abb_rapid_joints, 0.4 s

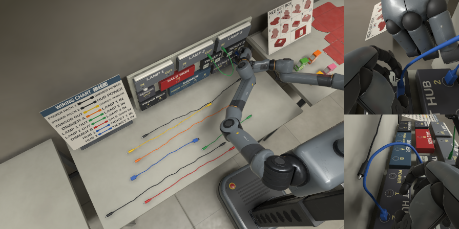R joints 40 60 -67 85 13 14 -3, 690 -177 85, 81 13 -57, 0 97 23, 15, tips 17 25 107, 26 67 109, 6 44 75, -13 41 67. L joints 57 12 -60 62 9 -24 -4, 749 -132 148, 79 3 -61, -20 96 -21, 16, tips 17 -25 108, 26 -72 111, 6 -44 75, -13 -40 67. Torso joints 642. Base. Camera 97 637 1279, 38 -19 -90, -45 -89 0
T_ROB_R: MoveAbsJ [40.4,59.9,-67.5,84.9,12.7,13.9,-3.2], vmax, fine, tool0;
T_ROB_R: g_MoveTo 14.6;
T_ROB_R: Set_thumb [16.9,24.6,107.4];
T_ROB_R: Set_index [25.8,67.4,108.6];
T_ROB_R: Set_middle [5.6,43.9,74.8];
T_ROB_R: Set_ring [-13.1,40.5,66.8];
T_ROB_L: MoveAbsJ [57.3,11.5,-60.3,61.6,8.9,-23.9,-3.9], vmax, fine, tool0;
T_ROB_L: g_MoveTo 15.9;
T_ROB_L: Set_thumb [17.0,-25.5,107.7];
T_ROB_L: Set_index [26.2,-71.8,110.7];
T_ROB_L: Set_middle [5.6,-43.9,74.9];
T_ROB_L: Set_ring [-13.1,-40.1,66.9];
Set_torso [641.9];
Set_base [0.0,0.0,0.0];

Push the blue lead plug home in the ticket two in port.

T_ROB_R: MoveAbsJ [40.2,60.1,-67.4,85.0,12.7,13.9,-3.2], vmax, fine, tool0;
T_ROB_R: g_MoveTo 15.0;
T_ROB_R: Set_thumb [16.9,24.0,107.3];
T_ROB_R: Set_index [25.4,67.6,108.6];
T_ROB_R: Set_middle [5.6,43.9,74.9];
T_ROB_R: Set_ring [-13.2,40.5,66.3];
T_ROB_L: MoveAbsJ [56.0,15.3,-60.0,70.8,9.0,-29.3,-3.4], vmax, fine, tool0;
T_ROB_L: g_MoveTo 14.4;
T_ROB_L: Set_thumb [16.8,-25.4,107.4];
T_ROB_L: Set_index [26.2,-67.3,109.1];
T_ROB_L: Set_middle [5.6,-44.0,74.9];
T_ROB_L: Set_ring [-13.1,-40.2,67.2];
Set_base [-0.2,0.0,-0.1];
